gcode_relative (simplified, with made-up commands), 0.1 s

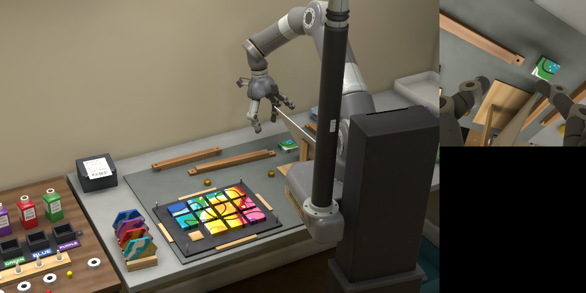R 675 49 152, -12 -10 -99, 57 -82 2, 68, tips 0 -46 176, 30 124 157, 0 45 179, -30 125 157. Base. Camera -1338 772 1363, 82 -23 -52, -27 -96 -1

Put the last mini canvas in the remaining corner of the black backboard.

G91 G1 X7.4 Y-20.3 Z-11.8 A-0.1 B1.0 C-6.4 S67.3
